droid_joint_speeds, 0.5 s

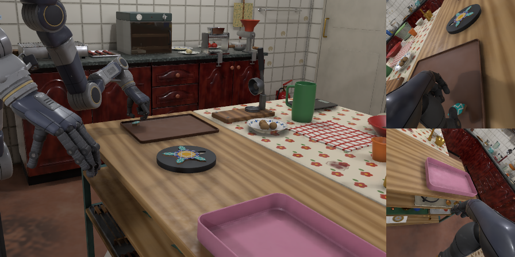R joints 37 16 7 129 26 -115 -27, 352 -344 211, 0 0 -100, 100 0 0, 96, tips 15 -12 123, 21 106 124, 4 106 125, -13 107 122, -28 104 102. L joints 55 27 27 74 25 -107 -99, 291 531 30, 0 0 -100, -90 44 0, 17, tips 17 -24 106, 17 -70 108, 6 -43 74, -10 -41 66, -22 -39 59. Torso joints 583. Base. Camera 635 -970 497, -7 95 -31, 100 8 2

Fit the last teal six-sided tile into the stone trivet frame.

[0.00, 0.00, 0.00, 0.00, 0.00, 0.00, 0.00, 0.00, 0.000, 0.000, 0.000, 0.000, 0.000, 0.000, 0.000, 0.000, 0.000, 0.000, 0.000, 0.000, 0.000, 0.000, 0.000, 0.08, 0.06, 0.00, -0.12, -0.03, 0.00, -0.09, 0.82, 0.000, 0.000, 0.000, 0.000, 0.000, 0.000, 0.000, 0.000, 0.000, 0.000, 0.000, 0.000, 0.000, 0.000, 0.000, 0.000, 0.000, 0.000, 0.000]
